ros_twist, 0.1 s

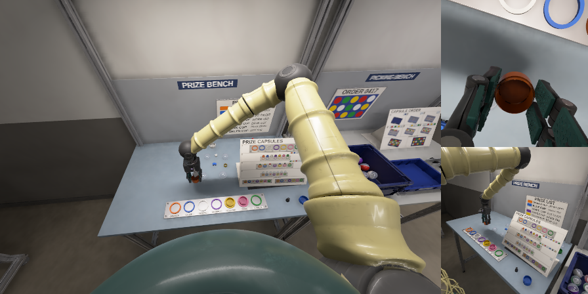R 613 52 106, 0 -1 -100, 7 100 -1, 44. Base. Camera 130 -14 827, 69 -12 -71, -17 -99 0

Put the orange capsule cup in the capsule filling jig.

twist: {linear: {x: -0.208, y: 0.208, z: -0.010}, angular: {x: 0.00, y: 0.00, z: 0.00}}
gripper: {position: 0.041}
cmd_vel: {linear: {x: 0.000, y: 0.000}, angular: {z: 0.00}}
